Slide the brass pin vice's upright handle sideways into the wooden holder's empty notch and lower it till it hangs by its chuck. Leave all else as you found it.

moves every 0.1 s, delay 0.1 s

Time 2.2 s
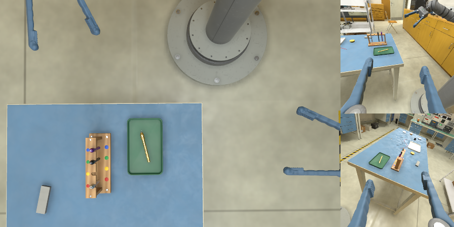C588 R442670293516544412416460464124e451665428 L568671238409535522527512596124e685652285

hold
R505501493500500499500
R512503483501501497500
R523507469502502494500
R531511457502503492460e478509463
R537514450502503491460e480517453
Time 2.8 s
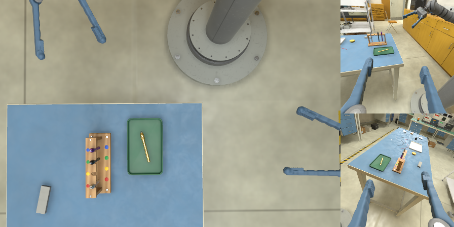C588 R448672284517545412413465465108e446666421 L568671238409535522527512596124e685652285

R539517447502503491460e491531444
R538519450503503491460e522558434
R535520453503503491460e556578426
R534521455502503491470e578580422
R536524454502503491500e582564424
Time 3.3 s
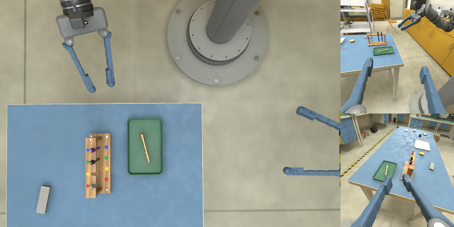C588 R463680264519546413408478468020e457689395 L568671238409535522527511596124e685652285

R537529452503503490500e575545433
R537534452504503489500e565530443
R534538454504504489500e566521449
R528540460503504489500e564515458
R522539467503503491500e562510464
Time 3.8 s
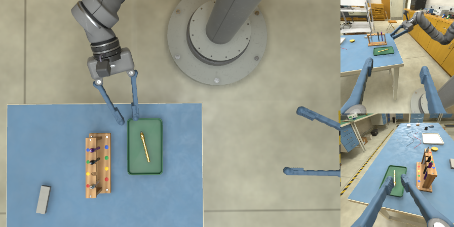C588 R477694245522546414404494472020e486703371 L568671238409535522527511596124e685652285

R514533477502503493500e546505476
R508525485e528502486
R504516492e513501494
Re505500498
hold
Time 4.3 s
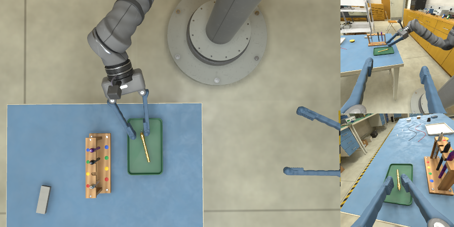C588 R481704239523546415403500474020e499704365 L568671238409535522527511596124e685652285

hold
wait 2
R501504497
R501510494
R502516492
R502519493
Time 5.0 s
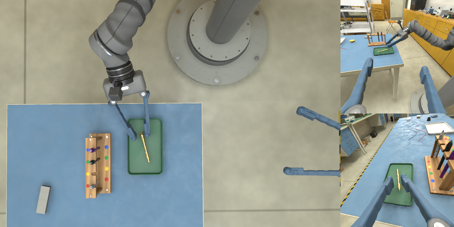C588 R481706238523547415403500474020e499704365 L568671238409535522527511596124e685652285

R501518495
R501515497
R500510499
R500506500
hold
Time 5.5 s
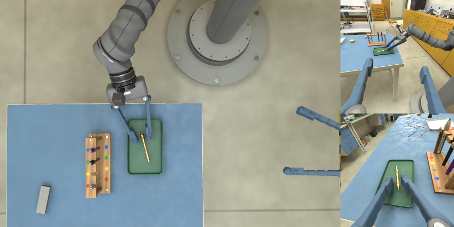C588 R482712236523546415403500474020e500704365 L568671238409535522527511596124e685652285

R500502500501500500500
hold
R500501500501500500490
R500501500500500500480
hold
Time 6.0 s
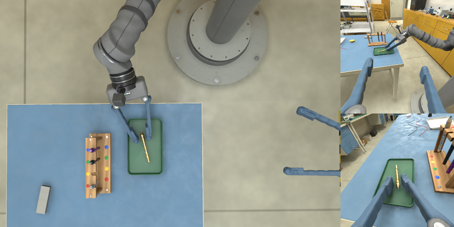C588 R482713236523547415403500474020e500704365 L568671238409535522527511596124e685652285

hold
R500500500
hold
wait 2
R500494500501499502500
R500489499503497504500
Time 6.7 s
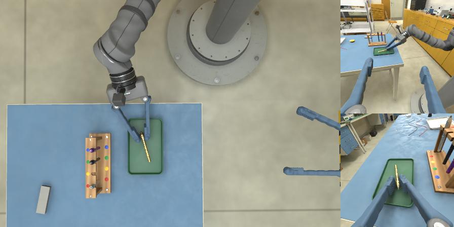C588 R482712236523547415403500474009e500704365 L568671238409535522527511596124e685652285

R500486499506494508500
R499487498509491511500e476495479
R499488498511488514500e479493471
R499489498512487516500e486491464
R499490498513487516500e494490460
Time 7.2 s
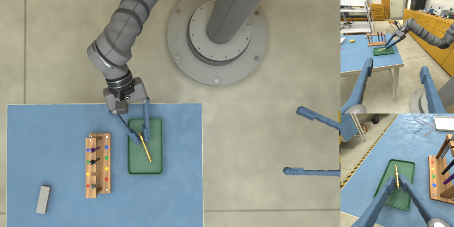C588 R482707235524560424408489461009e493702356 L568671238409535522527511596124e685652285

R499491498513487516500e499488458
R500491498513487516500e503487457
R500490497513487516500e507485456
R500490497513487517500e511484456
R500491497513488517500e515482457
